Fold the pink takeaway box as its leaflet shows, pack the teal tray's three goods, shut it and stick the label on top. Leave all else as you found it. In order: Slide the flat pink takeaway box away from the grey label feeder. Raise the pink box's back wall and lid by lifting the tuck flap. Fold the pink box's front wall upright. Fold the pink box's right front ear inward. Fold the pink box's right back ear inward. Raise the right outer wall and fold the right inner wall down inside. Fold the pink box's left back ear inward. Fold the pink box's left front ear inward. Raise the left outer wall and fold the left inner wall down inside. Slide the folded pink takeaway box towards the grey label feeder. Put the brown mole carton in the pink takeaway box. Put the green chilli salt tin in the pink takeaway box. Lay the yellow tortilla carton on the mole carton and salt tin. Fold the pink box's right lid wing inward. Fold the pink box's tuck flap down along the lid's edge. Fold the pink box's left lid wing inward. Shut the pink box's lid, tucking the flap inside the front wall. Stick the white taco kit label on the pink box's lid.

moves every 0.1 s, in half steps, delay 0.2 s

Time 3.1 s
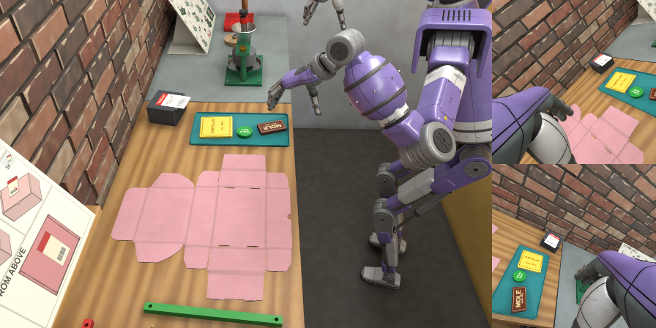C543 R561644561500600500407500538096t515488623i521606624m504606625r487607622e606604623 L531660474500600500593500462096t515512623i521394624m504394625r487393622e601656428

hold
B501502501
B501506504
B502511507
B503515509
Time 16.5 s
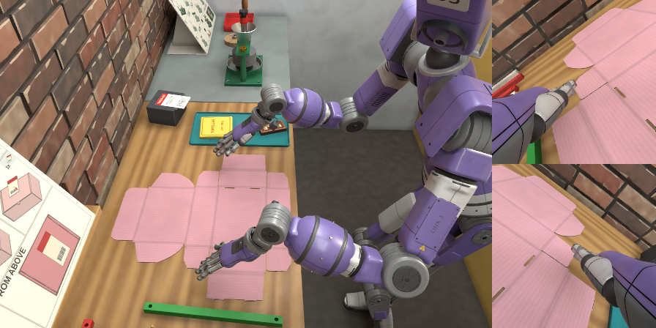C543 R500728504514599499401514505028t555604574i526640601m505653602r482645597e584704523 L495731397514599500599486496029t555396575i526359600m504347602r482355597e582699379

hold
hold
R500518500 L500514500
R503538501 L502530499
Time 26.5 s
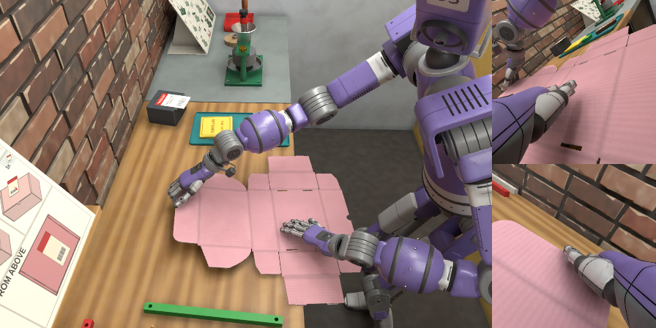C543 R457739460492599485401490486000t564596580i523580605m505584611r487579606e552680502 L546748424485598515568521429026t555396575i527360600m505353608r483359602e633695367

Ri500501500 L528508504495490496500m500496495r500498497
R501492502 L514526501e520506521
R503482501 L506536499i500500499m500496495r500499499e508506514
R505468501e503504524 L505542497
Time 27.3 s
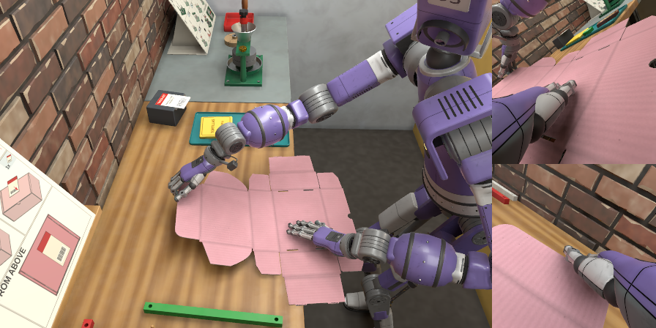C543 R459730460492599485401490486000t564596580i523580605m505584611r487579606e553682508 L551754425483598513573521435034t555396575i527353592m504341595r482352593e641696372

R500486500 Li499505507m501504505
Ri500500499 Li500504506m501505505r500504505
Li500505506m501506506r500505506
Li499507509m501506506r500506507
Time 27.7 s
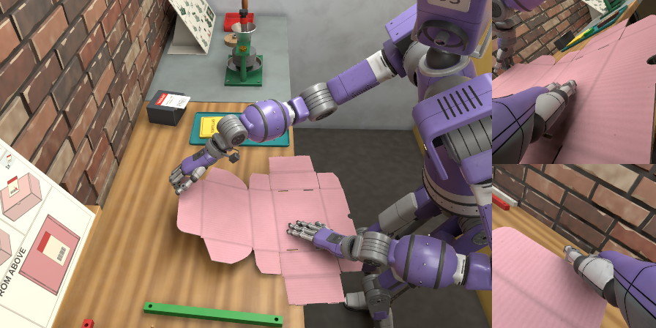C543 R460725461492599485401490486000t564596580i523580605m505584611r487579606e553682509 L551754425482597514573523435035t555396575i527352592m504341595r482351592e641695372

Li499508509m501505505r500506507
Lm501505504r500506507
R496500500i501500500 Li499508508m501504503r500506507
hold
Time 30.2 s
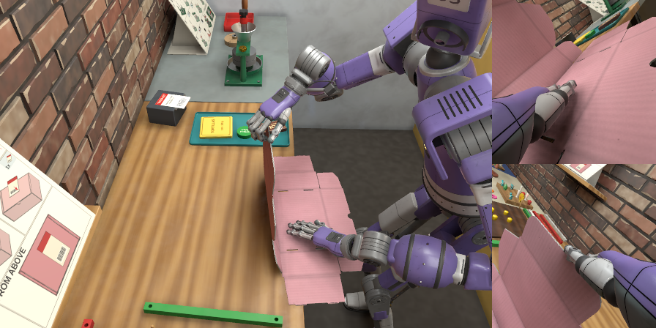C543 R525680469492599490427487433000t565596580i523579605m505584611r487579606e565684541 L551753426481597515572524435031t555396575i527357597m504345600r482356598e641695372

R594512521501434490500 Lm501513513r500508507
R589520516502434492500
R588532515501436495500 Lr500507507
R584544512496438498500e559518528 Lr501508508
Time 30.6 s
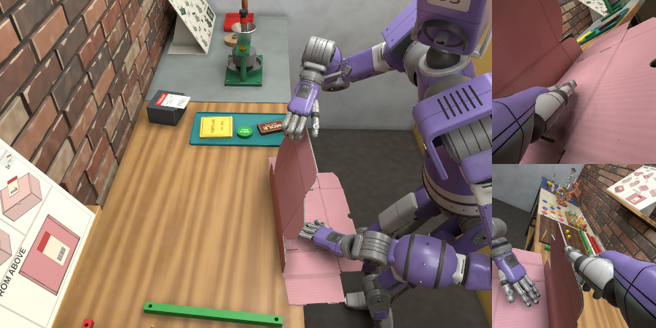C543 R543682473501599490460491409000t564596580i522580605m505584611r487579606e574684552 L551753426481597515572524435031t555396575i527357598m504345601r482356598e641695372

R580554513492440498500i501500499e568524524
R573564510490442499500 Li499509508m501514513r501508508
R570572507491446501500
R566578505490456503500
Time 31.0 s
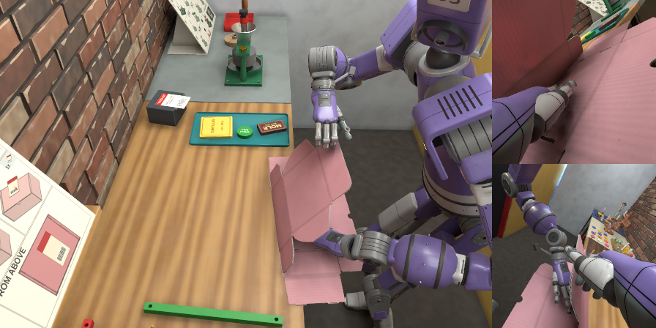C543 R560693475507599488502488401000t564596580i523580604m505584611r487579606e587688557 L551753426481597515572524435030t555396575i527357598m504346601r482356598e641695372

R556570504493468504500 Li498509508r500507508
R531542500497484502500 Li498509509m500514514
R497500499500500500500i500500501 Li498509508r500506507
R456450496505522497500 Lm501515514r501506506
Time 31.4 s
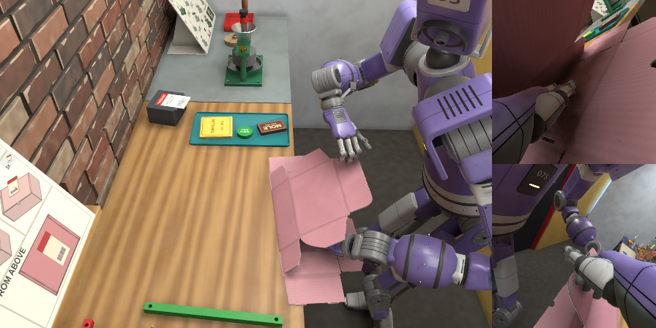C543 R571706476508598484525483405000t564596580i523580604m505584611r487579606e599690560 L551753426481597515572524435030t555396575i527357597m504346601r482356599e641695372

R429420494509538495500 Li499510509
R418412491511554496500 Li499511510m501515515
R420422495511558498500 Lm501515515
R426428505509554499500 Li498510510
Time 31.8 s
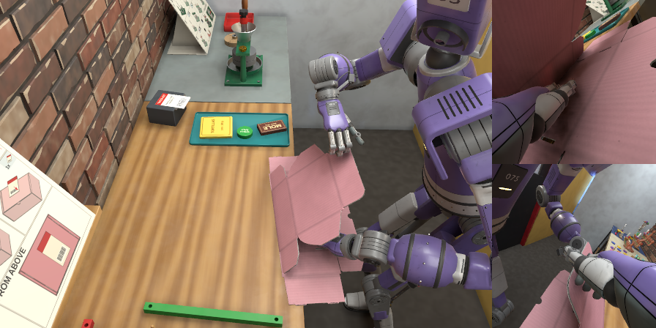C543 R558691475506599489496489401000t564596580i523580605m505584611r487579606e586687557 L551753426481597515572524435030t555396575i527358597m504346601r483356599e641695372

R438432525506540499500e451466497 Lm501516515
R457432554503522498500 Lr500505505
R471448583 Li498509510
R466484607 Li498509509
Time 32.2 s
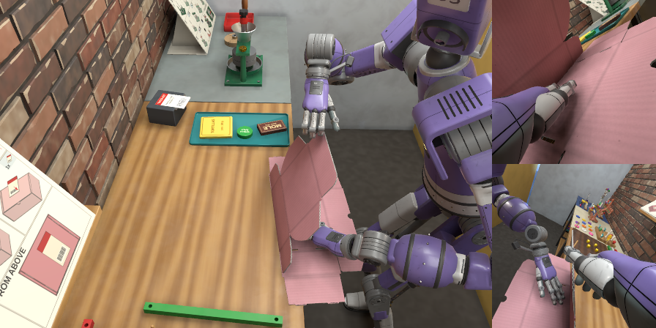C543 R547677482505599491473493404000t564596580i523581605m505584611r487579606e576680557 L551753426481597515572524435030t555396575i527358598m505346601r482356599e641695372

R455514616 Li498508508
R450526619e558490538 Lm501516515r500505504
R457524603 Li499508508r501504504
R475516559 Lm501517515
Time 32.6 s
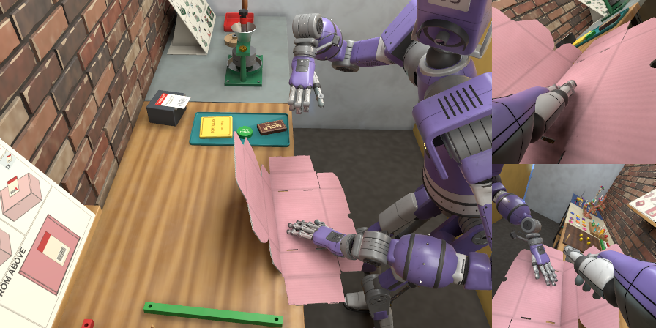C543 R538678506505599490473492404000t564596580i523581605m505584611r487579606e587675568 L551753426481597515572524435030t555396575i526357598m504346601r482356598e641695372

R490506518 Lr501505505
Li499507508r501505505
Li499507507
Li499507507
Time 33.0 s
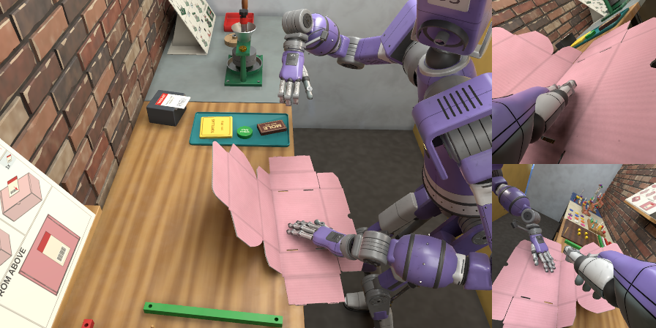C543 R536680511505599491473492404000t564596580i523581605m505584611r487579606e589674569 L551753426481597515572524435030t555396575i527357597m504346601r483356598e641695372

L509528495m501518516
L509514495
L510498497
L510484497m501518516
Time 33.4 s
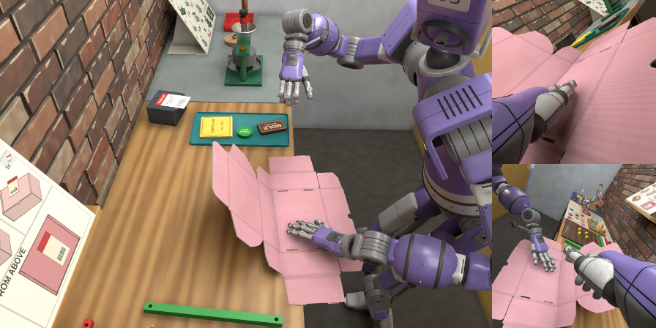C543 R536680511505599491473493404000t564596580i523581605m505584611r487579606e589674569 L551752426482597515572523435030t555396575i527357598m504347601r483357599e641695372

L505476497i499505505m501516514r500503503
L484484505i499502501m501512511r500497498
L460498515i500495495m501507506r499495496
L453506514i501493493m499503503r499496496
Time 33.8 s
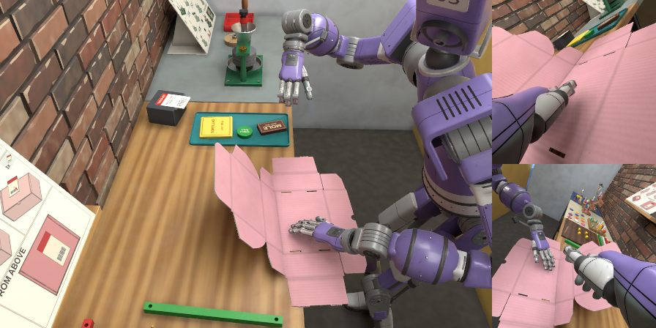C543 R536680510505599491473493404000t564596580i523581605m505584611r487579606e589674569 L550747426486598512573518434021t555396575i525364604m506358613r483358601e640696372

L455508506r500498498
L460506499i501498497m498502501r500499498
L461506498m497500500
L461506498m497499499r500498498
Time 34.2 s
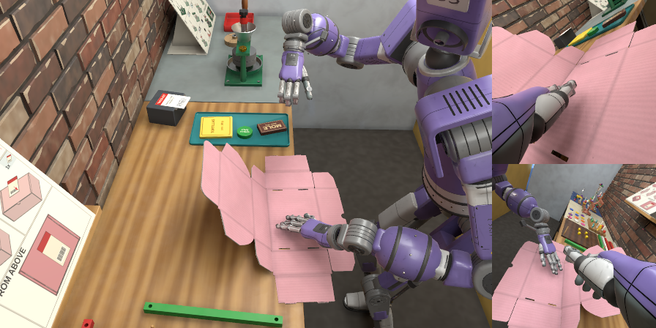C543 R536680510505599491473493404000t564596580i523581605m505584611r487579606e589674569 L542748428486598511573518434025t555396575i527357598m506356612r482355598e631701374

L463504497r500498497
L480492498498500497500m498499499
L503476501m498498498
L514448520489492481500m499496496e483516529
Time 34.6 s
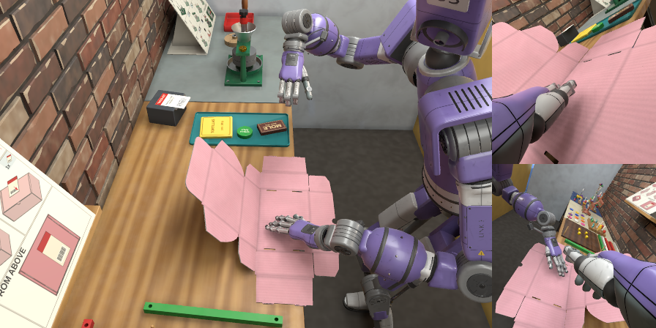C543 R535680510505599491473493404000t564596580i523581605m505584611r487579606e589674569 L535747427488599511573516434026t555396575i527357597m504354609r483357600e625702375

L518424541475482462500m501494494e436536564
L513406553467476452500m501495495r500497497e385542585
L512406551465474449500
R500500500 L510418543470476455500m500499498r500497496
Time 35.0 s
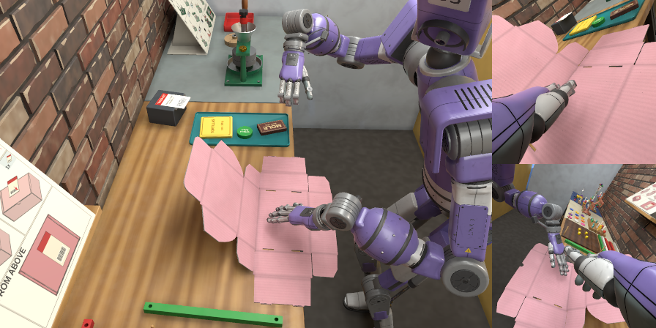C543 R536680511505599491473493404000t564596580i523581605m505584611r487579606e589674569 L540731434513599494581486443029t555396575i527357597m504348603r483356599e613708384

L507432538478484467500r500498497e355474515
L507446535482488474500r500500499e333424432
L507454524481488472500r500501501e329390414
L508462514482486474500e364394444
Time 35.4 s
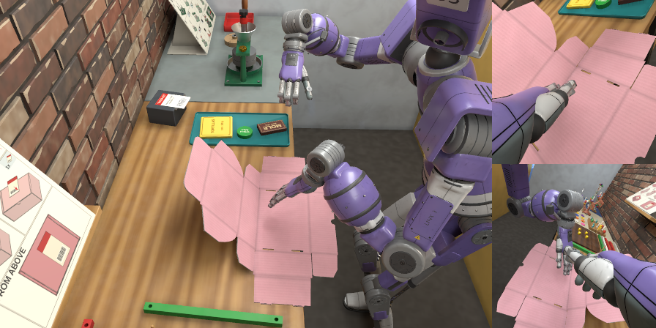C543 R536680511505599491473493404000t564596580i523581605m505584611r487579606e589674569 L542718442537591481580458457030t555396575i527357597m504347602r483355597e583703388

L506480506491490485500e433442477
L504494502499496494500
hold
hold
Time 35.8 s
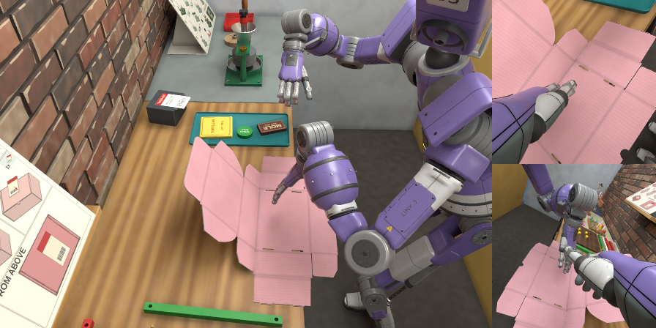C543 R536680511505599491473493404000t564596580i523581605m505584611r487579606e589674569 L544714443547586478578448465030t555396575i527357597m504347602r483355598e565690381

B498501500
B488506499
B474514498
B461522497
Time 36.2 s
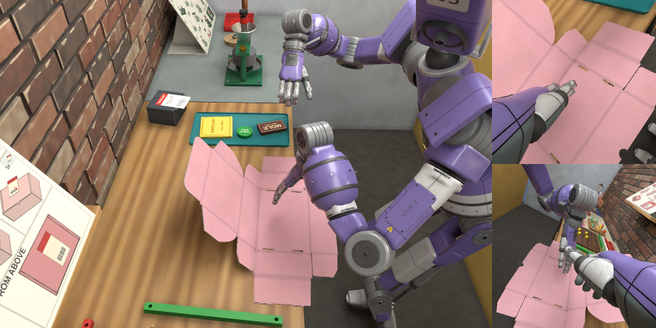C543 R536680510505599491473493404000t564596580i523581605m505584611r487579606e591674569 L544714443547586478578448464030t555396575i527357597m504347602r483355598e566690380

L509496495 B455525496
B456525496
B465520497
B479512498
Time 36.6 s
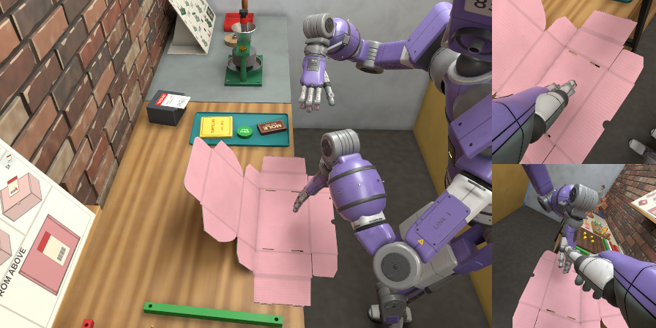C543 R555679500505599491472493404000t564596580i523581605m505584611r487579606e609674559 L562713433546586478578449463030t555396575i527357597m504347602r483355598e582690370

hold
hold
hold
hold
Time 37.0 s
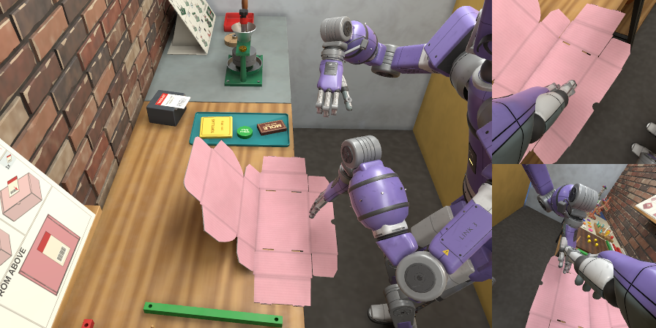C543 R560680498505599491471493404000t564596580i523581605m505584611r487579606e615674556 L566714430546586478577449463030t555396575i527357597m504347602r483355598e588690367

hold
hold
hold
hold
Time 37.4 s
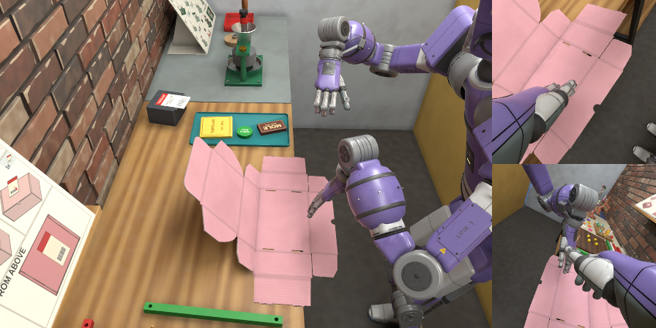C543 R560680498505599491472493404000t564596580i523581605m505584611r487579606e614674556 L566714430546586478577449463030t555396575i527357597m504347602r483355598e587690367

Lt512507502i499501502m500500501
Lt529533515i497505505m500505504r500502501
Lt524567531i496509508m500514506r502506504
Lt491593538i496510508m500519505r504507504
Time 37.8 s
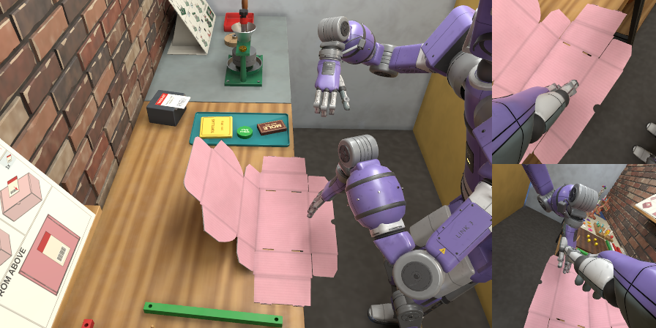C543 R560680498505599491472493404000t564596580i523581605m505584611r487579606e614674556 L567714430546586478577449463038t570406579i526359599m504348603r483356598e587690367

Lt447599521i497508505m500515501r504510504
Lt440573502
Lt456536492r501504501
Lt479516491
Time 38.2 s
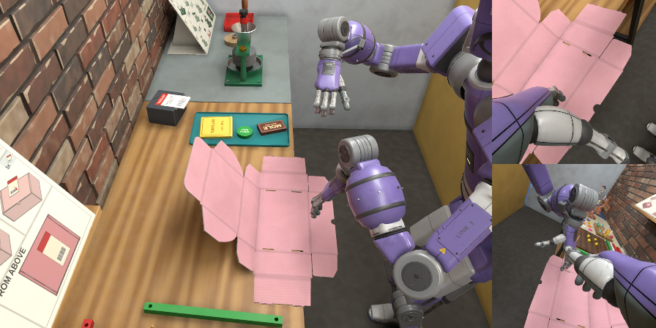C543 R560680498505599491472493404000t564596580i523581605m505584611r487579606e614674556 L567714430546586478577449463096t529526614i521370607m504369608r487368604e587690367

Lt496507493r500501500
Lt495504496
Rt500501499i500505502m500502502 Lt498502498
Rt497503497i501526508m500518508r500507504
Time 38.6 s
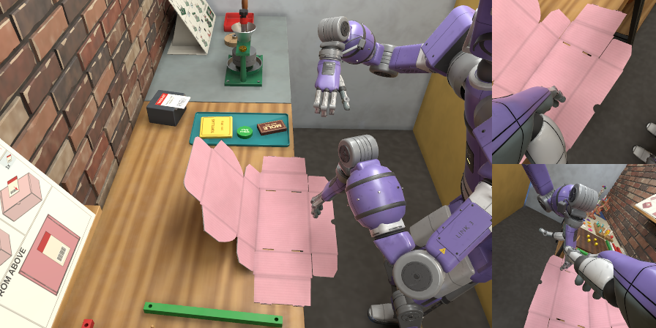C543 R560680498505599491472493404000t564596580i523581605m505584611r487579606e614674556 L567714430546586478577449463096t517536607i521370607m504369608r487369604e587690367

Rt495505497i502547502m500543506r499529509
Rt495505496i503549491m500552497r497548504
Rt495504498i502533485m500540488r496552488
Rt495503499i501515489m500522487r497534483
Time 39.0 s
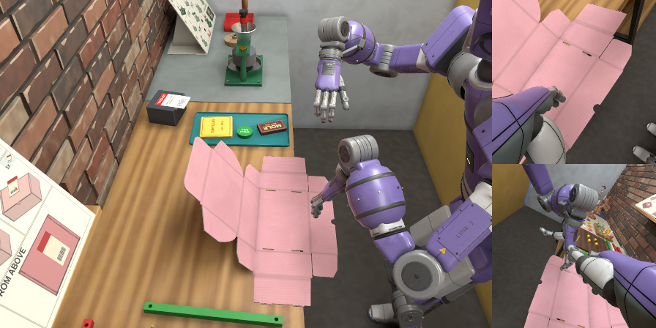C543 R560680498505599491472493404013t560600577i526628608m505628619r485610616e614674556 L567714430546586478577449463096t515537606i521370607m504369608r487369604e587690367

Rm500510492r499514489
Ri500502498m500506495r500505495
R501506502m500504496 L497502502
R509544507496510505500t500500499 L477514509e486486499
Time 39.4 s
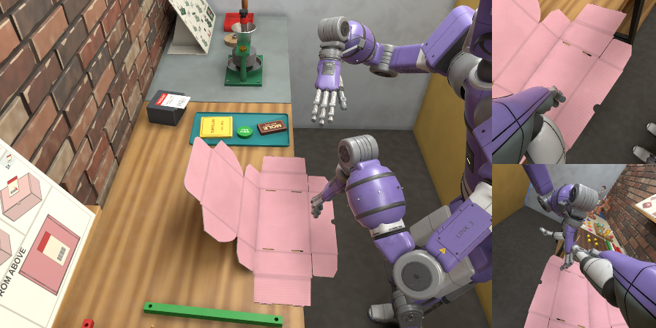C543 R560680498505599491472493404029t555603576i527643597m505651605r483643599e614674556 L567714430546586478577449463096t515537606i521370607m504369608r487369604e587690367

R517590513492522510500t500501499 L451530520e469472500
R526622517488528512500 L436540525500502500500e462466507
R527626519487528513500e637562464 L434542526e469480519
R527630519488530514500 L431542525
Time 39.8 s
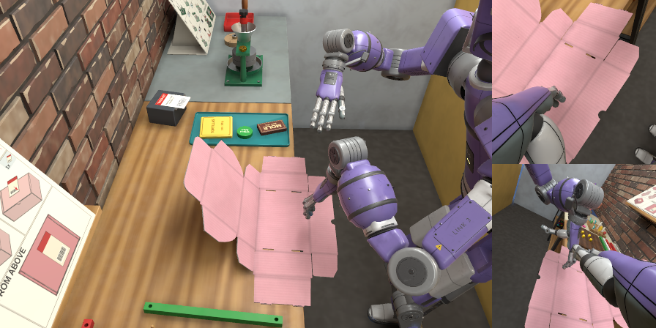C543 R562695500498599486461486409030t555604575i527644597m505653602r483645598e631681556 L558719433547585477577448463096t515537606i521370607m504369608r487369604e582685368

R528630516489530513500t501500500 L431542525
R539622502490526511500 L430542528501502502500
R553616484489522509500t499500500 L430544528
R567604467490516511500t497501500 L456536517
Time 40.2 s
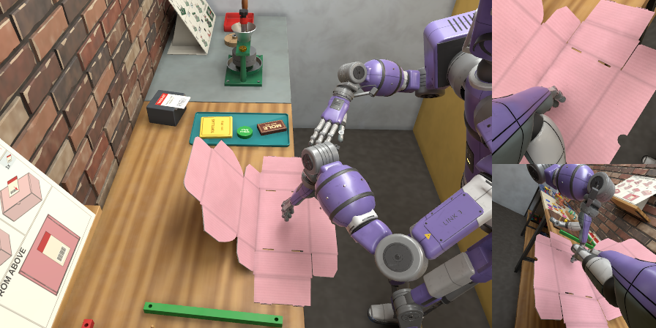C543 R568721502486596478445474421030t557604575i527644597m505653602r483645598e657692543 L544727438547585477576448462096t515537606i521370607m504369608r487369604e577684376

R575594455490512511500t499500500e600508410 L488526503
R574592441491512508500t499501500e586506406 L507522496
R564590431491512508500t501500500e566504409 L510522494
R549590422492510507500e545506412 L511522496
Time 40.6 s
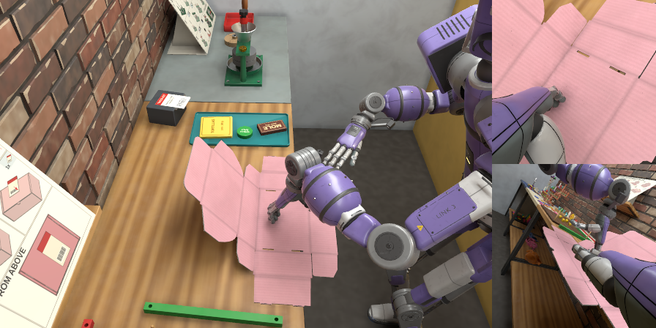C543 R582741493476593473439464430029t555604575i527644597m505653602r483645598e678694525 L538733440546586477577449461096t515537606i521370607m504369607r487369604e577684379

R536586416494508506500e526510415 Lm500501502
R500574407496510505500e494522436 Lm500501503
R460560403498512501500t501500500e463534473
R441532417500510500500e450536490 Lm500501504
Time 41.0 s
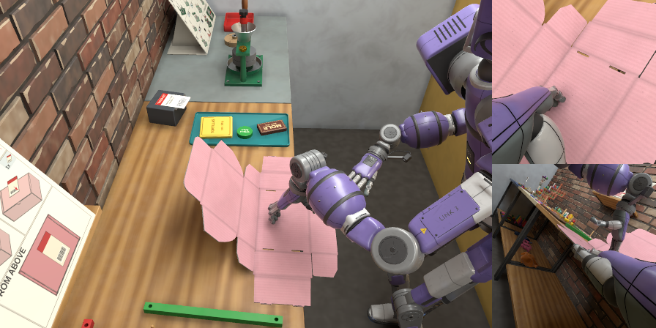C543 R588760473469591471435458437029t556604574i527644597m505653602r483645598e684696508 L539734440542588479579452461096t515537606i521370607m504369606r487369604e578685378

R445508435500506500500t501500500e458528492
R464494459500504500500t499500500e473516493 Lm500500504
R484494484t499500500
Rr500501499 Lm500500504
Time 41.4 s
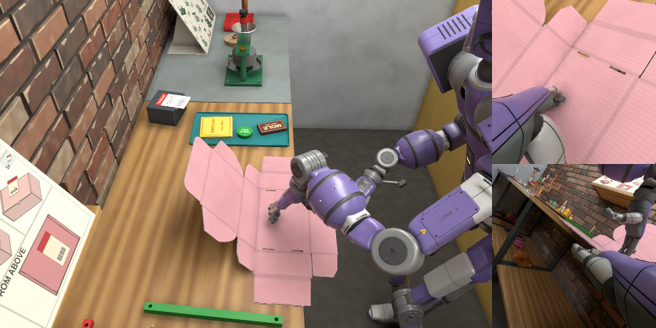C543 R579763462469591472432458440030t556604574i527644597m505653602r483645598e676702506 L539734440542588479579453461096t515537606i521370607m504370607r487369604e578685377

Rr499501498
R498498501r499501498
R502482496e509496504
R506460487500502500500e518490503
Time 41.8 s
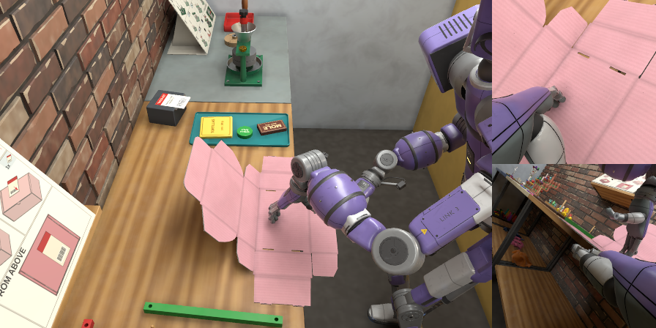C543 R579762461469591472432458440030t556604574i527644597m505653602r483644598e675702506 L539733440542589479579453461096t515537606i521370607m504370609r487369604e578685377

R502448485e519490496 Lm501500502
R491446489e506496499
R477450497e491504508
R468456501501496502500
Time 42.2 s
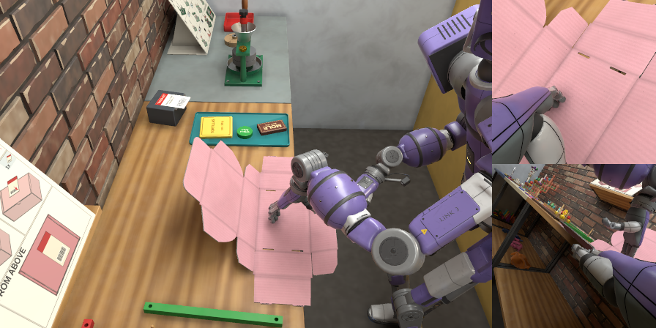C543 R579754459469591473431459441030t556604574i527644597m505653602r482642600e678701506 L539733440541589479579454461096t515537606i521370607m504370608r487369604e578685377

R461458505503496498500e467516503
R456460508508496490500r500505494e454522502 Lm501500502
R452462510512498486500r499506493e442526497
R451468511514498485500r497508492e432526503
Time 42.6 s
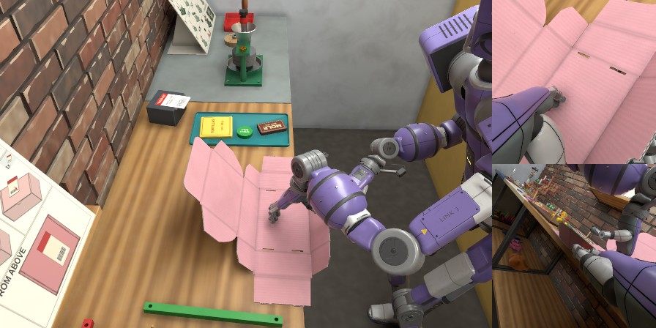C543 R573745460472593475431462438030t556604574i527644597m505653602r485639603e672704507 L539734440542588479579453461096t515537606i521370607m504369608r487369604e578685377

R449478512514498485500r496509491e424524513
R448486515516498484500r495508491e418522514
R452498517516500484500r494507491
R456506520514500485500r494506492 Lm501501502
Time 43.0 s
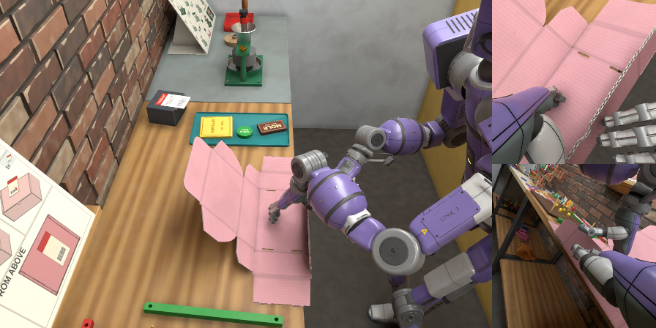C543 R563740463484598486429479433030t556604574i527644597m505653602r486646596e657709509 L539734440542588479579453461096t515537606i521370607m504369608r487369604e578685377

R467508515509500488500r493503496
Rr493502497
R510502497497502502500
R532498488490502511500r494499501
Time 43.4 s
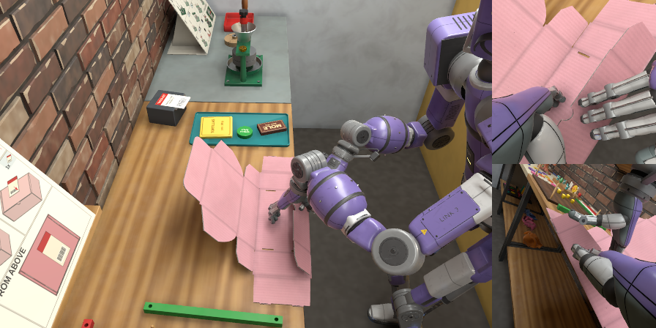C543 R558741465490599491428486432030t556604574i527644597m505653602r483651590e647711509 L539734440542588479579453461096t515537606i521370607m504369607r487369604e578685377

R545502485486502515500r496498502
R546508487484504516500r498497503
R530510491490502511500r500497504
R512506497r500496506 Lm500501503
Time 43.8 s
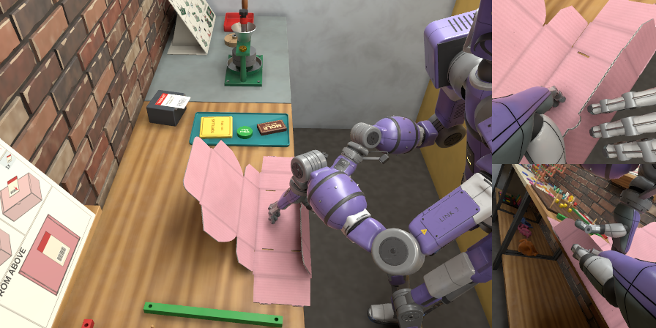C543 R567741462479596481429472435030t556604574i527644597m505653602r479649592e661708510 L539734440542588479579453461096t515537606i521370607m504369607r487369604e578685377

Rr501496505
R499502498499500498500r501496505 Lm500502504
Rr501497503
Rr501498501
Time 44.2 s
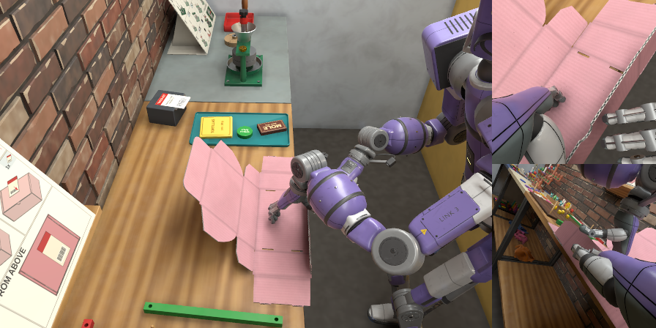C543 R567741462478595480430470435030t556604574i527644597m505653602r481645597e663707510 L539734440542588479579453461096t515537606i521370607m504369607r487369604e578685377

R498502501
Rr500499500 Lm501502503
Rr500501500
Rr499502499 Lt504496506
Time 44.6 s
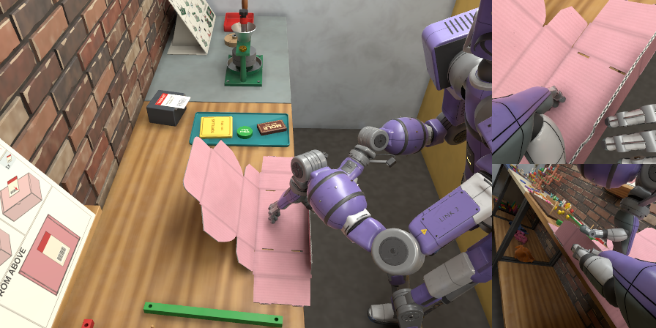C543 R568741462478595480430470435030t556604574i527644597m505653602r483643598e663707510 L539734440542588479579453461096t515537606i521370607m504369608r487369604e578685377

Rr499501500 Lt504485513
Lt501480514
Rr499501499 Lt497483510
hold
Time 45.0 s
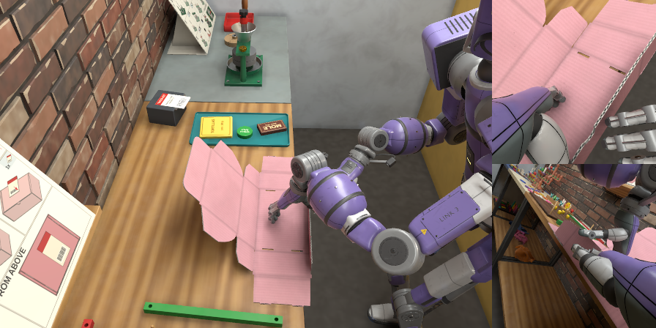C543 R568741462478596480430470435030t556604574i527644597m505653602r483644599e663707510 L539734440542588479579453461096t518520620i521370607m504369608r487369604e578685377

hold
Rr499501498
hold
Rr498502497
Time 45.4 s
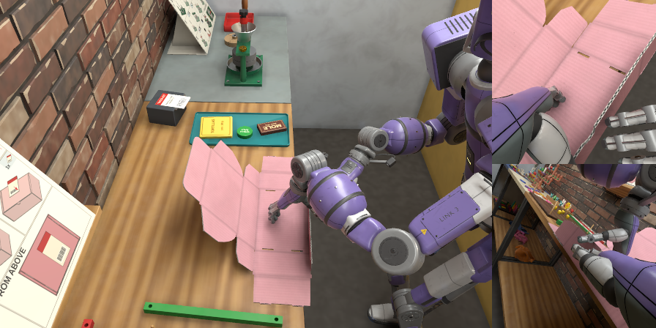C543 R568741462478596480430470435030t556604574i527644597m505653602r483644599e663707510 L539734440542588479579453461096t516514622i521370607m504369608r487369604e578685377

Rr498501498
Rr498502498
Rr498502498
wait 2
R521500515502500499500
R540498539506498494500
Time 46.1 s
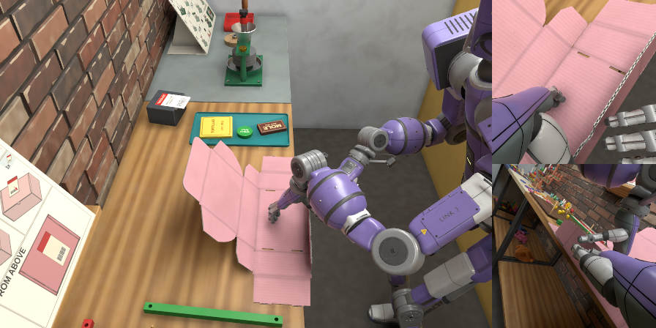C543 R568741462478596480430471435030t556604574i527644597m505653602r483644598e663707510 L539734440542588479579453461096t516514622i521370607m504369608r487369604e578685377

R536496579515490486500r499501499e507476566
R512492609523484477500e466478591
R501488626530480473500r501499501e442472605
R497486630532480472500e435464605 Lt498498501
